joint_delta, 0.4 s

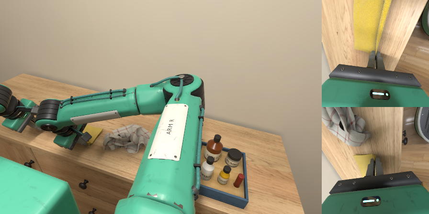R joints 95 -2 -103 108 67 -85 23, 455 130 33, 42 -1 -91, -91 -1 -42, 4. L joints 98 80 -111 138 57 -68 156, 455 341 35, 43 0 -90, -90 -1 -43, 4. Torso joints 526. Base. Camera 71 -267 561, 78 22 -58, 32 -95 7

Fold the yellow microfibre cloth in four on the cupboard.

R491492492515490493524496 L482515493519472505512496
